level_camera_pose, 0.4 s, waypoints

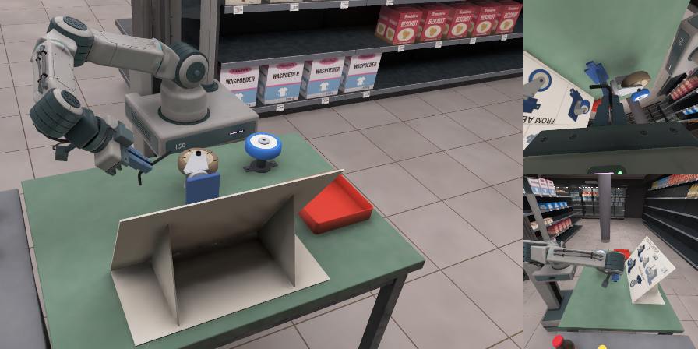R -188 614 854, 61 70 37, -27 -25 93, 6. Base. Camera 773, 6 58 81, 99 -10 0
R453653464561570537473475593006 B500500500

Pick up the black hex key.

R466652477578540548497426567000
